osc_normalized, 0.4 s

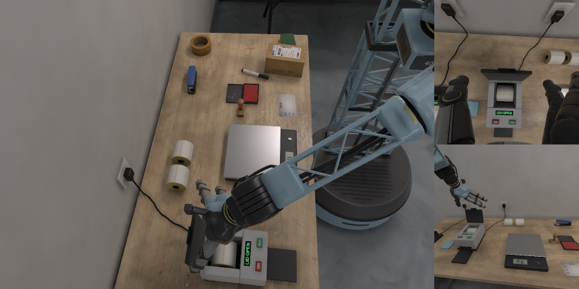R 700 -685 1045, 0 -50 -87, -100 1 0, 152, tips 0 -93 176, 30 125 157, 0 90 178, -30 125 157. Camera 966 -556 1901, -53 -12 -84, -11 99 -7

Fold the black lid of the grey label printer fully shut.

[0.003, -0.083, -0.188, 0.000, 0.000, 0.014, -1.00, 0.000, 0.000, 0.000, 0.000, 0.000, 0.000, 0.000, 0.000, 0.000, 0.000, 0.000, 0.000]
